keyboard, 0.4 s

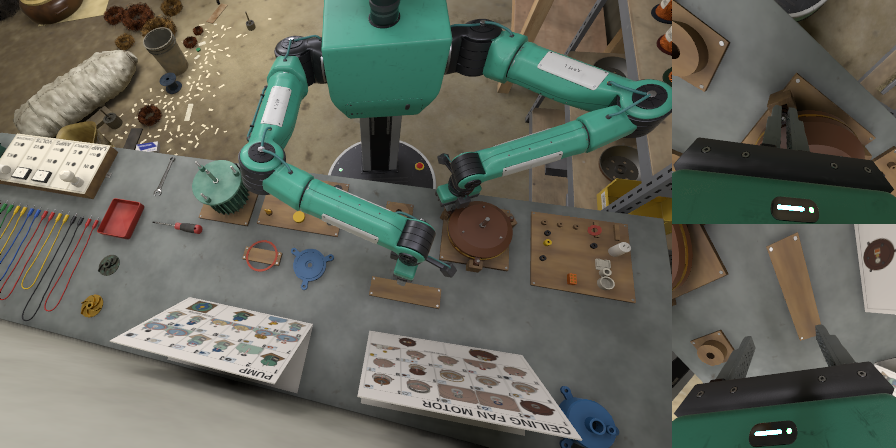R 89 876 230, 0 100 0, -38 0 -93, 80. L 246 958 439, 0 100 0, 97 0 26, 8. Base. Camera 1810, -11 92 38, 99 12 0

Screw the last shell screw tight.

L> d1 z15
